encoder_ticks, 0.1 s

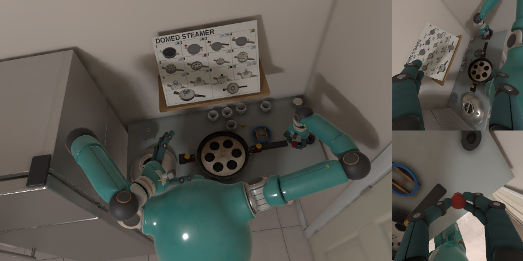R joints 51 121 -52 118 -70 70 -32, 315 -483 975, -2 -2 -100, -66 -75 2, 18, tips 0 -18 144, 12 17 146, -12 17 146. L joints 158 49 -23 118 -68 109 -48, 103 10 1434, 70 -55 -45, -67 -29 -68, 126, tips 0 75 145, 12 -74 147, -12 -74 147. Torso joints 464. Base. Camera -279 -93 2178, 53 5 -85, -11 -99 -12
2631,3420,1462,3389,1251,2850,1681,18,0,-18,144,12,17,146,-12,17,146,3851,2603,1782,3392,1277,3289,1507,126,0,75,145,12,-74,147,-12,-74,147,464,0,0,2048

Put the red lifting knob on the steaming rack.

2658,3384,1519,3441,1238,2907,1528,3,0,16,124,12,-14,131,-12,-12,131,3850,2602,1781,3392,1276,3289,1506,126,0,75,145,12,-74,147,-12,-74,147,464,0,0,2048
